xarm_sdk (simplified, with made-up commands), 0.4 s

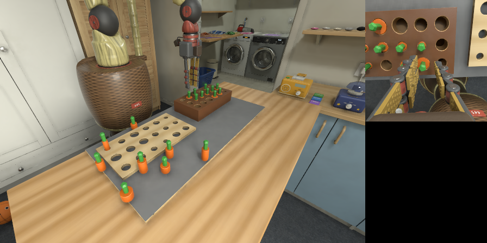R 426 180 149, 0 1 -100, 5 -100 -1, 29. Camera 933 -354 419, -61 57 -55, 69 72 -2
arm.set_servo_cartesian([425.7, 180.2, 148.9, -179.2, -0.2, 3.1])
arm.set_gripper_position(188)

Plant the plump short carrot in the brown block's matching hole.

arm.set_servo_cartesian([408.4, 76.3, 141.7, -180.1, -0.2, 3.1])
